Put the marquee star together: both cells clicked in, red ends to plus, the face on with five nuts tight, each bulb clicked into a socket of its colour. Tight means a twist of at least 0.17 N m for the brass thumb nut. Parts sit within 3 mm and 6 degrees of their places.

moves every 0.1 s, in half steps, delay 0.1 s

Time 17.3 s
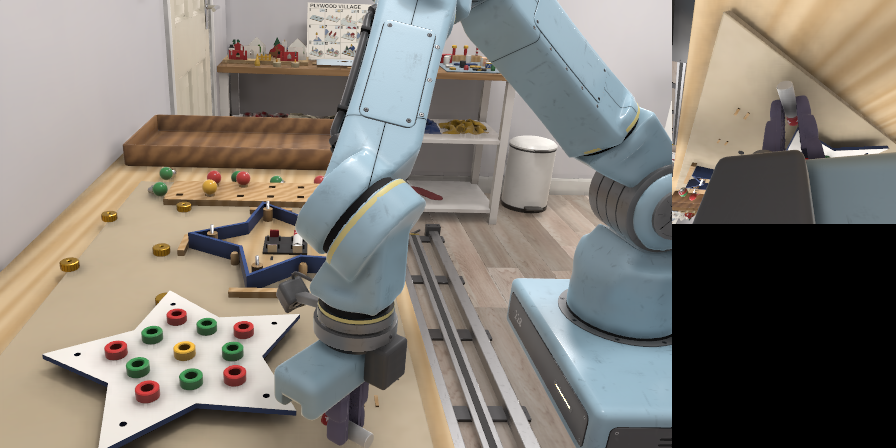C522 R506592362500600500437500422012e531495421

R475484595500522500500e517476568
R472498608500526500500e513482573
R471500619500528500500
R471500621500528500500
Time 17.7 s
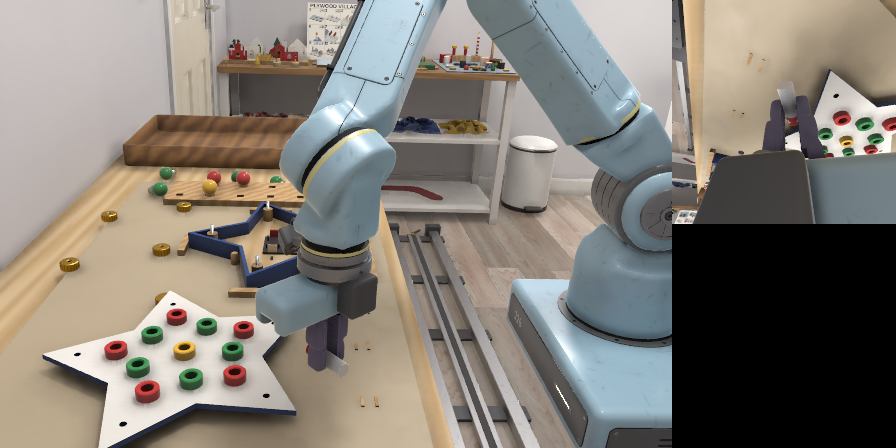C522 R501589382500600499425499434012e536489435

R471500621500528498500
R471500619500526500500
R471500621502528500500
R470500616502528500500
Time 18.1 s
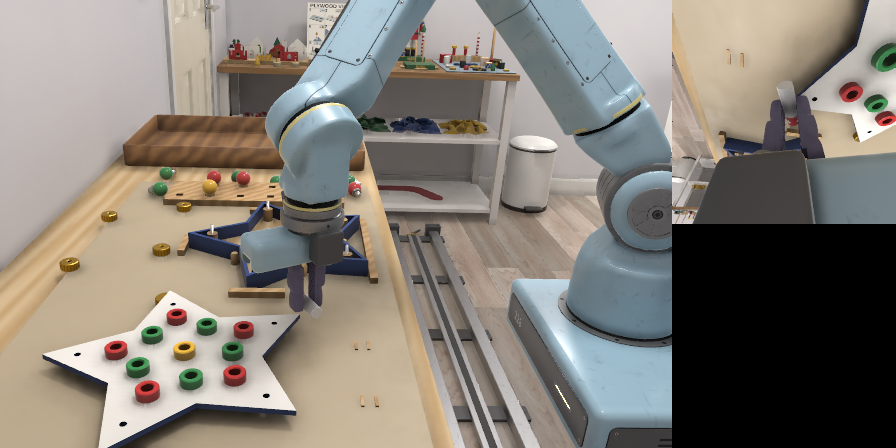C522 R495589409500600499413499451012e540485450

R469500618500528500500
R469500618500526500500
R469500618500526500500
R469502620500528500500
